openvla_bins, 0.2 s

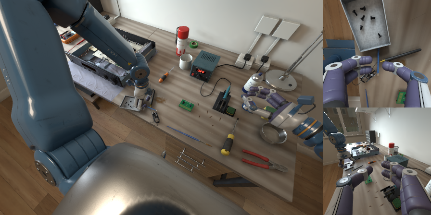R 299 -42 450, -56 -60 57, 82 -49 29, 19, tips 0 -18 145, 12 17 147, -12 18 147. L -80 -22 672, 1 51 86, 52 -73 44, 20, tips 0 19 130, 12 -17 131, -12 -18 131. Camera 607, -1 -52 -86

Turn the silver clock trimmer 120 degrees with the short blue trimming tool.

128 128 128 128 128 128 38 128 128 128 128 128 128 128 128 128 128 129 129 125 127 121 40 128 128 128 128 128 128 128 128 128
